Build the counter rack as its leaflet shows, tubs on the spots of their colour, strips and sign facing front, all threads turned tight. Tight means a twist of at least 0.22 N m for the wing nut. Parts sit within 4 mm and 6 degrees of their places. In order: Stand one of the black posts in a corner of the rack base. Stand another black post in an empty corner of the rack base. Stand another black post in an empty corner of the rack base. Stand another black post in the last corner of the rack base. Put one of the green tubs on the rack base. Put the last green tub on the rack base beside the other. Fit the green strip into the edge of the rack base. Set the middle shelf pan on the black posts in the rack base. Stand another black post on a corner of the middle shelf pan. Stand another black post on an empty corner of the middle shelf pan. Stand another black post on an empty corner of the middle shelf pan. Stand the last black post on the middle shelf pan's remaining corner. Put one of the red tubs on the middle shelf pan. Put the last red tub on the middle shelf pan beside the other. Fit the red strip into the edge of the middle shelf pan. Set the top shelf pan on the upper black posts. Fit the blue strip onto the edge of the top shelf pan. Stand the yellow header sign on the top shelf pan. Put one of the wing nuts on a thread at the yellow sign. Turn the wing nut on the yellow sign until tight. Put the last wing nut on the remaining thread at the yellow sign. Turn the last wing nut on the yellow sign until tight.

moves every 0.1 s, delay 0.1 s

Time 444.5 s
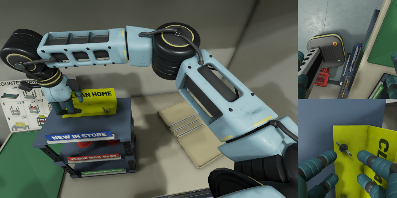C544 R438585330498597523489477597026t519478631i519521631m481521631r481479631e516533320 L380613235508600503462500593112t519566631i519434631m481434631r481566631e396560159 E468544

R500517498t500505500m500496500
R501517499498503501500t500501500m500499500r500502500
R501514498495513502500t500505498i500492497m500493498r500507498
R501510496492526504500t500501500i500499500m500498500r500501500
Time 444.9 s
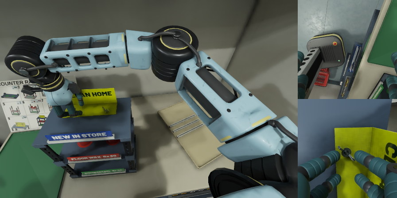C544 R437589330498598522490478597017t519483631i519517631m481518631r481483631e515535320 L380613235508600504462500593112t519566631i519434631m481434631r481566631e396560159 E468544

R500506494488545506500i500501500
R499503491487560507500e493504497
R496502491487571506500
R494501491488576505500i500501500
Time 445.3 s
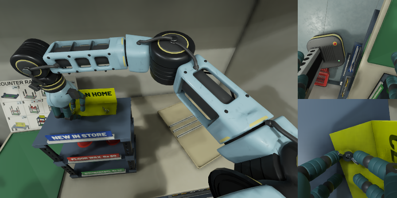C544 R437592328499599512527488595016t519484631i519516631m481516631r481485631e514537320 L380613235508600504462500593112t519566631i519434631m481434631r481566631e396560159 E468544

R492500492491578503500
R491500494494578502500
R490499496497578501500i500499500
R489499498499579501500
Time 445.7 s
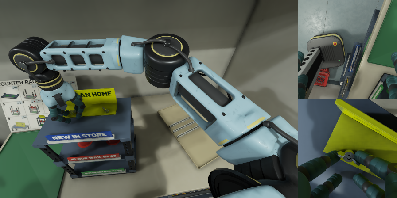C544 R434592326500600502588499547018t519484631i519518631m481516631r481484631e511538318 L380613235508600503462500593112t519566631i519434631m481434631r481566631e396560159 E468544

R489499500501579501500i500498500
R490500502504579502500
R491500504507578504500
R492499506509578506500i500498500
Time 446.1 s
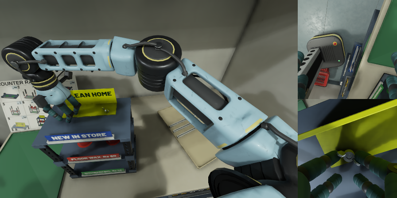C544 R430592326500600502594500467018t519484631i519517631m481516631r481484631e507538315 L380613235508600503462500593112t519566631i519434631m481434631r481566631e396560159 E468544

R494498508512578508500i500498500
R496498508513576511500i500497500e494486491
R498497507516567513500
R500497506516552512500
